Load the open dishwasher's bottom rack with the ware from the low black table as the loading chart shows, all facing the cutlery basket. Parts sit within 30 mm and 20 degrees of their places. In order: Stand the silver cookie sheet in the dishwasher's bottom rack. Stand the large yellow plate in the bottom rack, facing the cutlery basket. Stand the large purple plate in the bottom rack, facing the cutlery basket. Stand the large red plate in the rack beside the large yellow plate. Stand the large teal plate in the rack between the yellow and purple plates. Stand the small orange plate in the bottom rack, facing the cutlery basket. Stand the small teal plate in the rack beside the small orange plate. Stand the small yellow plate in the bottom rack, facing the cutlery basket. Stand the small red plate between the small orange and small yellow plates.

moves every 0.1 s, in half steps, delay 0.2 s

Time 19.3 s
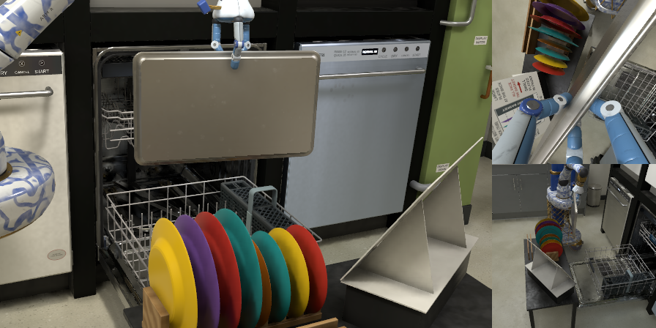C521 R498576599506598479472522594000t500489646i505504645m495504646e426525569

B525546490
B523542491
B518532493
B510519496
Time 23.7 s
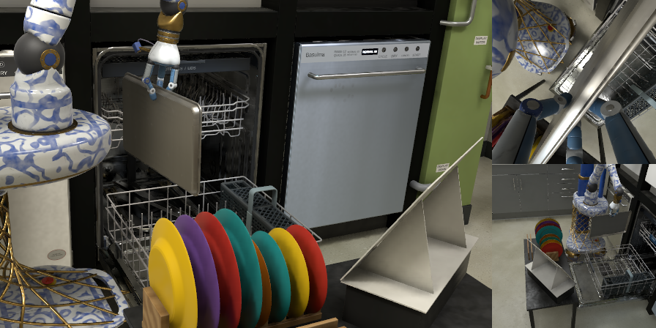C521 R446621678486598490581518556000t500489646i505504645m495504646e412506640

R478512503502512501500
R490502503
hold
hold
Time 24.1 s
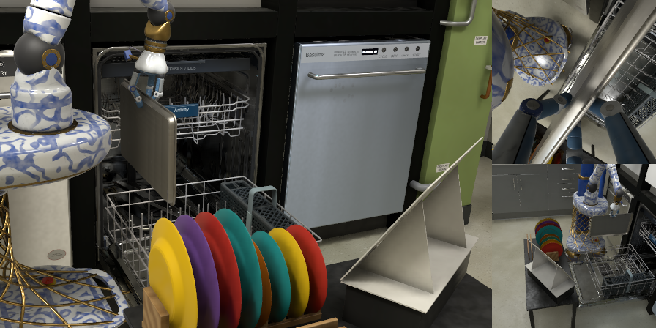C521 R438627680485599492588517545000t500489646i505504645m495504645e411506642

R501496498
hold
R500502500e497506497
R500514500e496518499
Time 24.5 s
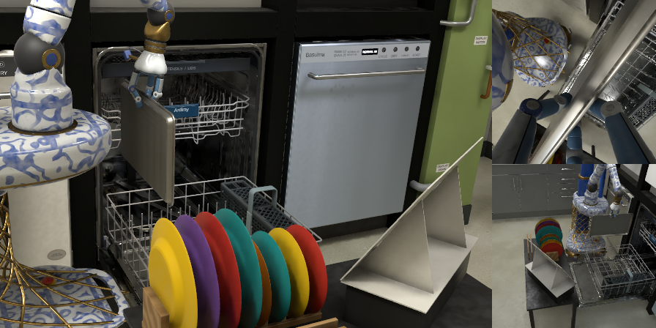C521 R438627680485598492588517545000t500489646i505504645m495504645e411507642

R500528500e497530497
R500538500e498540499
R501548498e501544503
R500546500e502542501
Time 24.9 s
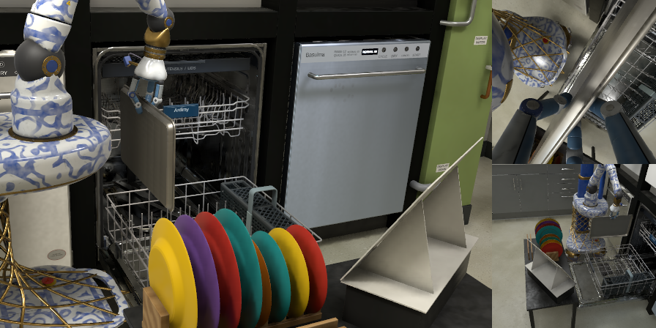C521 R438632680485599492588517545000t500489646i505504645m495504645e411511642

R500540500e499540497
R500536500e497540497
R500538500e499540497
R500538500e499540497
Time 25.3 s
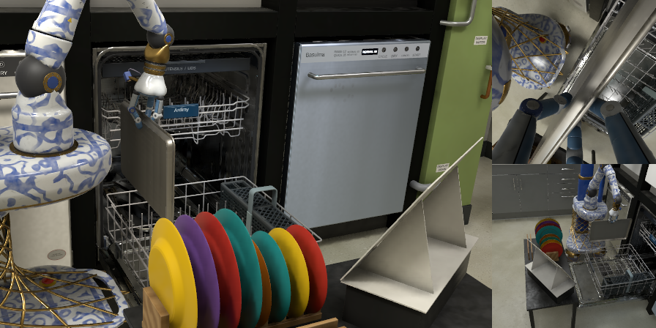C521 R438643680485598492588517545000t500489646i505504645m495504645e411520643

R500534500e495538496
R500534500e495538496
R500536500e499540497
R500538500e499540497
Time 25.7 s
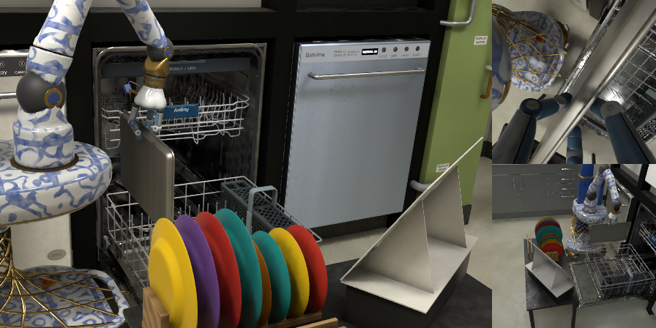C521 R438652680485599492588517545000t500489646i505504645m495504645e411530643

R500534500e495538496
R500524500e491536490
R500512500e494522492
hold
